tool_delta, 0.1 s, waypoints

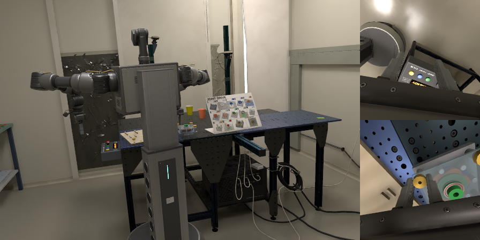R -55 499 2257, 0 100 0, 100 0 5, 24. L -692 426 1882, 2 100 0, -44 1 90, 60. Base. Camera 574, -1 20 98, 100 7 0

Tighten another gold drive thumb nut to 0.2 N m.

R500499499500500499489 L501500500500500501500 B500500500
